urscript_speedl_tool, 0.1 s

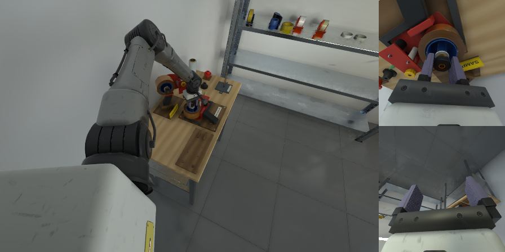R 447 366 -206, 6 99 10, -97 8 -23, 94. L 16 684 659, 0 100 0, -88 0 -47, 34. Base. Head 86 54. Camera 788, 0 81 58, 100 0 0

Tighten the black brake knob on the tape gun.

speedl(in_tool([0.000, 0.000, 0.000, 0.00, 0.00, 0.00]), a=5) # right
rq_move(0) # right
speedl(in_tool([0.000, 0.000, 0.000, 0.01, 0.00, 1.87]), a=5) # left
rq_move(252) # left
set_base([0.000, 0.000, 0.00])
set_head([0.00, 0.00])
